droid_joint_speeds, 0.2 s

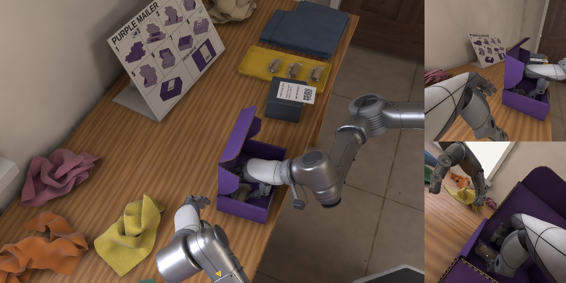R joints 56 21 -67 107 3 -87 78, 657 63 816, 35 4 -94, 93 12 35, 40, tips 14 21 134, 25 77 136, 7 78 135, -11 72 131. L joints 40 35 -5 92 84 -87 5, 677 206 862, -29 -51 -81, -78 62 -11, 89, tips 10 2 134, 25 -103 135, 6 -104 135, -12 -104 131. Torso joints 585. Base. Camera 427 696 1832, 29 -57 -77, -90 -44 -1

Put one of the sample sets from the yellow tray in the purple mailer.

[0.08, 0.08, 0.11, 0.45, -0.02, -0.36, -0.02, 0.56, -0.002, -0.011, 0.000, 0.000, 0.025, 0.000, 0.000, 0.023, 0.000, 0.000, 0.035, 0.000, 0.00, 0.00, 0.00, 0.00, 0.00, 0.00, 0.00, 0.14, 0.000, 0.000, 0.000, 0.000, 0.000, 0.000, 0.000, 0.000, 0.000, 0.000, 0.000, 0.000, -0.003, 0.000, 0.000, 0.00]
